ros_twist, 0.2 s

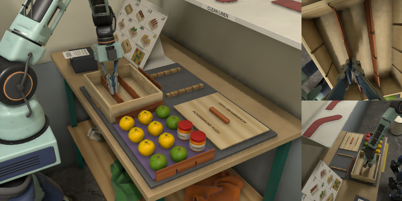R 402 256 61, -1 -21 -98, 100 -1 0, 3. Base. Camera 3 -767 700, 41 74 -54, 87 -49 0

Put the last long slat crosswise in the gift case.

twist: {linear: {x: -0.004, y: -0.002, z: 0.003}, angular: {x: 0.00, y: 0.00, z: 0.00}}
gripper: {position: 0.018}
cmd_vel: {linear: {x: 0.000, y: 0.000}, angular: {z: 0.00}}
